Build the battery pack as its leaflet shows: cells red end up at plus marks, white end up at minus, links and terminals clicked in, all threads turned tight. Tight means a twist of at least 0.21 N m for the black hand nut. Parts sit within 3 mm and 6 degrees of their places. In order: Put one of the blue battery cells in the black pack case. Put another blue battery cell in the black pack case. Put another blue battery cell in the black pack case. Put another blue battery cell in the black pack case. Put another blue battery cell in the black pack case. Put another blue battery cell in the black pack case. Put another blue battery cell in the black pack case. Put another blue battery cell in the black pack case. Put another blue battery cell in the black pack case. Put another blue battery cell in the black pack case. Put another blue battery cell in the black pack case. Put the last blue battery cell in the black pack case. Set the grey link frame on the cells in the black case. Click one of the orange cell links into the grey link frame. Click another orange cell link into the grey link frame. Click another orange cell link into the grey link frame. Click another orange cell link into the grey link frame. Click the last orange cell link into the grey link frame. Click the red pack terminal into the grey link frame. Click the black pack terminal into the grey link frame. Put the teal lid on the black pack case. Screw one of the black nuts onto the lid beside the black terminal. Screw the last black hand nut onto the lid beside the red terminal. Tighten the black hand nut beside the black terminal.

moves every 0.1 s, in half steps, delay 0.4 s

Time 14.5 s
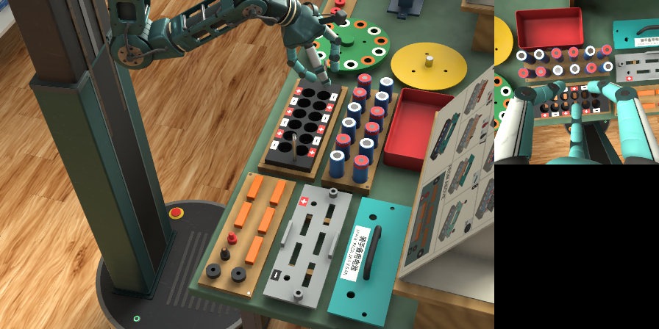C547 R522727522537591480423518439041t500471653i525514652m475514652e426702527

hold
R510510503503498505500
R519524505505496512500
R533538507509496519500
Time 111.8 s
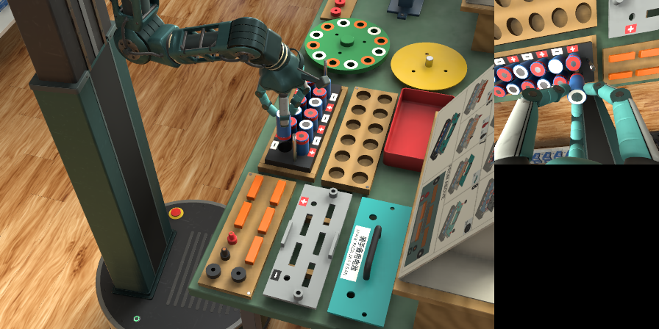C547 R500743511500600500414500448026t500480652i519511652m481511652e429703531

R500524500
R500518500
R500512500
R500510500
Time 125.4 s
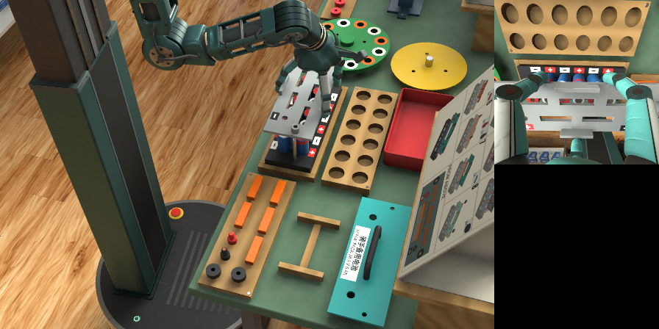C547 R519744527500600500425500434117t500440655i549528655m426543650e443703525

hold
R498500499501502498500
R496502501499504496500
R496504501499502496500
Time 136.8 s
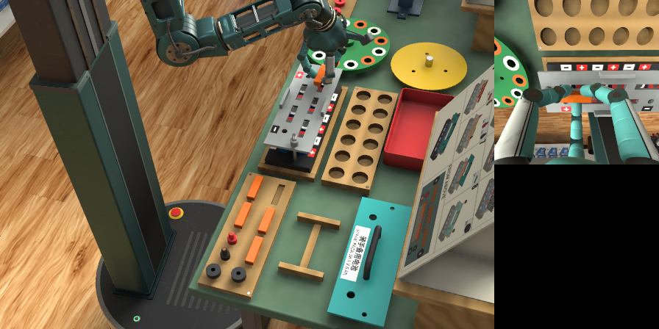C547 R524748546497600501423498436020t500482651i514508650m481511652e448703527

R502502494504496501500
R501502496
R498504499
R498504499
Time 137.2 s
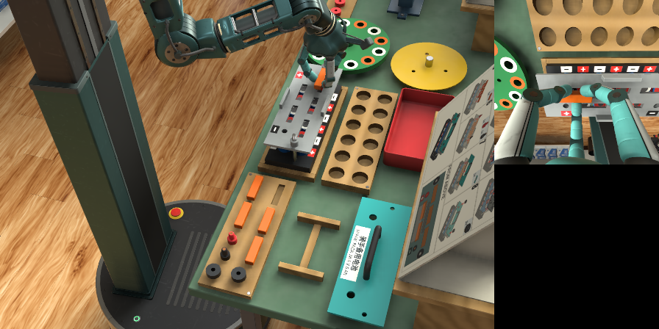C547 R524751546497600501423499436020t500482651i514508650m481511652e448703527

R500506500
R500506500
R500506500
R500506500
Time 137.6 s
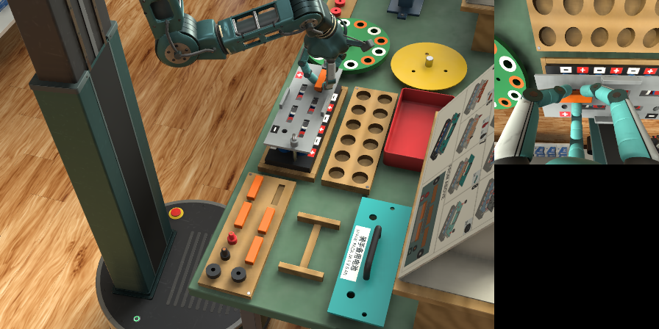C547 R524751546496600503424499434020t500482651i514508650m481511652e448703527

R500504500
hold
hold
Rt500504498i495497497m511494495
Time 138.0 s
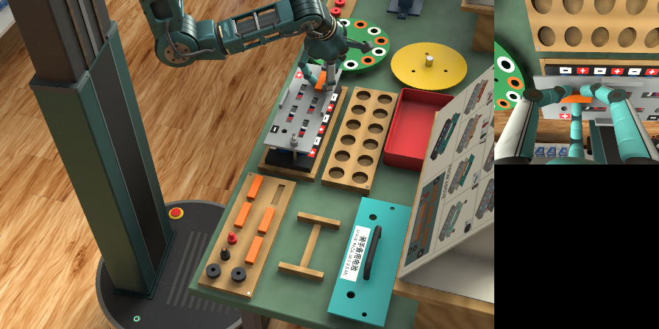C547 R524753546496600503424499435020t500483651i514508650m481511652e448703527

Rt500499500i501500500m505497498
Rt500494502i506504502m499501500
Rt500492501i508505502m497502500
Rt500492501i509505502m497502500
Rt500494501
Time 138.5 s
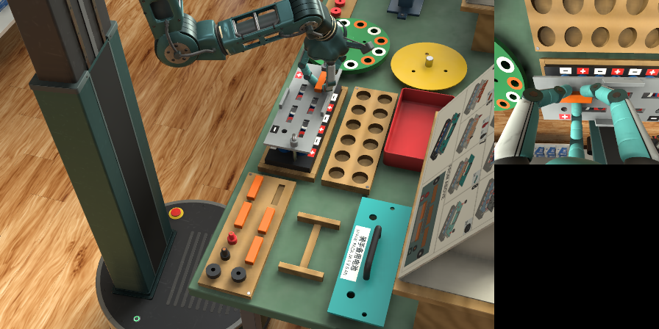C547 R524753546496600503424499434020t500483651i514508650m481511652e448703527

Rt500496501
Ri504502502
R500498500t500501500i499499500m504498499
R500490500t500506498i494496498m508495497
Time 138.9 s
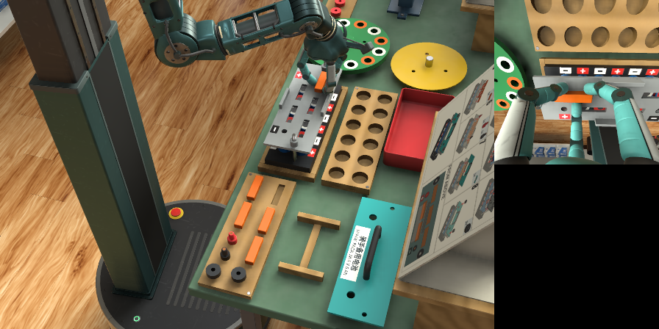C547 R524753546497600503424499434032t500475652i520512651m478512652e448703527

R500482500t500510496i489494495m512493495
R499478502t500500501i501501501m498501501
R492482506498500499500t500496502m494504502
R484488514495502495500
R481498515496502493500m496502501
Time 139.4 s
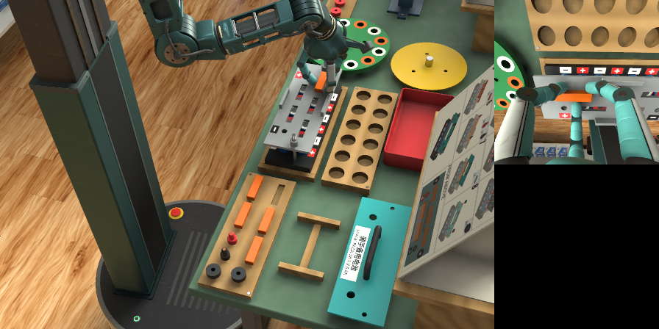C547 R524752546496600503424499434031t500475652i521512652m480511652e448703527

R485508510
R492512506
R498516501
R500518500
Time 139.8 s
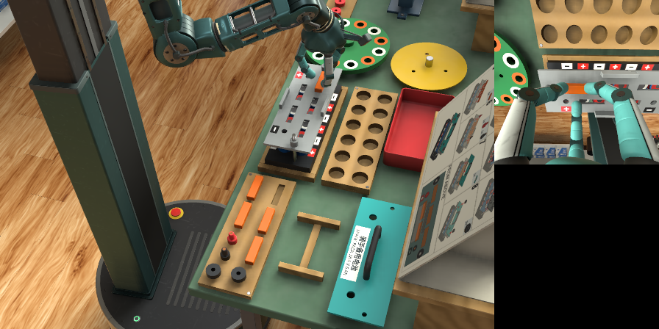C547 R523748547498600501424499435032t500475653i521512652m479512652e446703527

R500524500
R500526500
hold
R500518500
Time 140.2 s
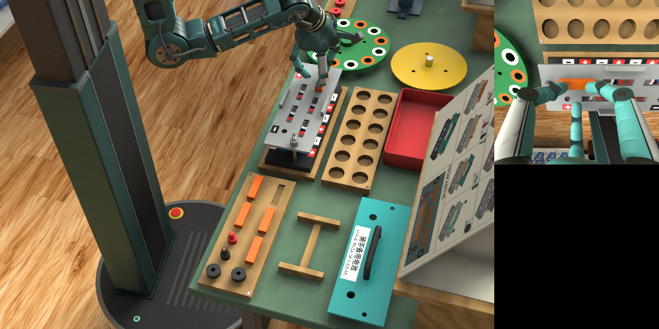C547 R521749549501600500424501435034t500475652i522513652m478513652e443703527

R500508500t500502500i498499500m503498499
R499496498t500501500i499499500m502499499
R499484496t500501500i500500501m501500500
R493478481t500498501i502501501m498501501
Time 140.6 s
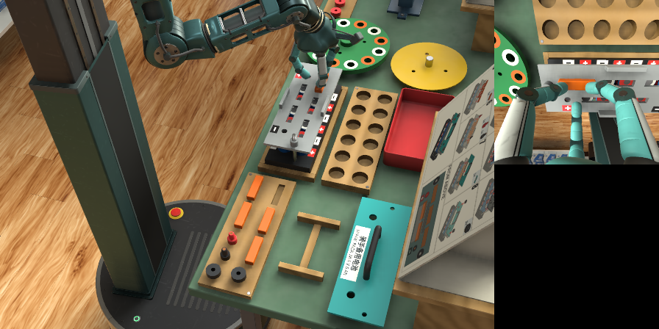C547 R521750549502600500424502435034t500475652i522513651m478513652e443703527

R485482458t500497500m497502501
R475488433
R470488415t500499500
R468488406
